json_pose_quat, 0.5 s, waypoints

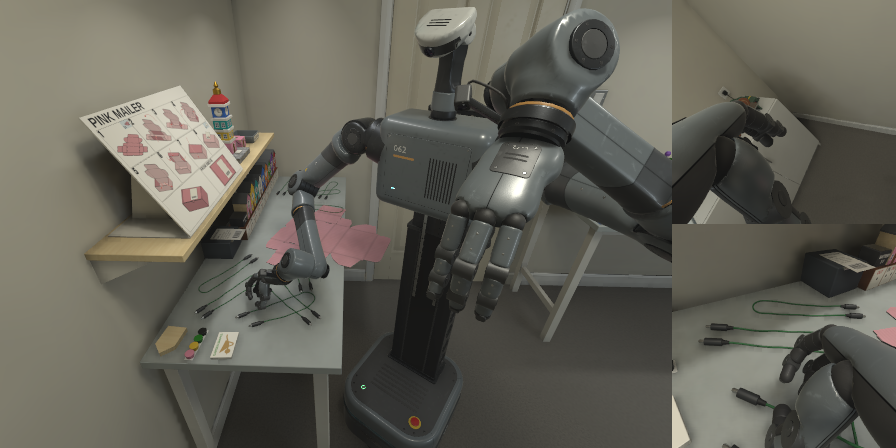R 450 -340 34, 46 -11 -88, -33 -94 -6, 12, tips 18 27 107, 26 66 109, 6 44 75, -13 40 67. L 557 240 524, 0 0 -100, -100 0 0, 96, tips 17 13 122, 29 -106 123, 6 -107 125, -18 -107 121. Base. Camera 871 301 743, -68 -53 -51, -61 79 0
{"right": {"position": [0.450, -0.340, 0.034], "rotation": [0.013, 0.955, -0.167, 0.244], "gripper": 0.012, "thumb": [0.018, 0.027, 0.107], "index": [0.026, 0.066, 0.109], "middle": [0.006, 0.044, 0.075], "ring": [-0.013, 0.040, 0.067]}, "left": {"position": [0.557, 0.240, 0.524], "rotation": [0.001, -0.707, 0.707, 0.000], "gripper": 0.096, "thumb": [0.017, 0.013, 0.122], "index": [0.029, -0.106, 0.123], "middle": [0.006, -0.107, 0.125], "ring": [-0.018, -0.107, 0.121]}, "base": [0.000, 0.000, 0.000]}

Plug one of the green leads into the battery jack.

{"right": {"position": [0.477, -0.352, -0.006], "rotation": [0.011, 0.956, -0.159, 0.247], "index": [0.026, 0.067, 0.109], "ring": [-0.013, 0.040, 0.066]}, "left": {"position": [0.557, 0.240, 0.523]}}
